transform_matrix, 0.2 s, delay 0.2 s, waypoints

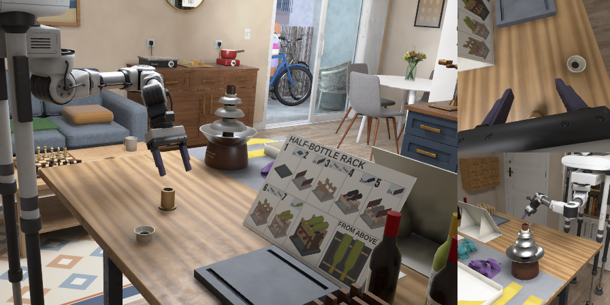R 468 -364 154, 3 -56 -83, -100 -6 0, 75. Base. Camera -160 -1459 598, 57 77 -29, 81 -58 7
matrix: 0.044 -0.998 0.033 0.468 -0.828 -0.055 -0.559 -0.364 0.559 -0.003 -0.829 0.154; gripper: 0.075
base: 0.000 0.000 0.000

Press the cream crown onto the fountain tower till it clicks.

matrix: -0.178 -0.977 -0.116 0.380 -0.816 0.212 -0.538 -0.395 0.550 -0.001 -0.835 0.099
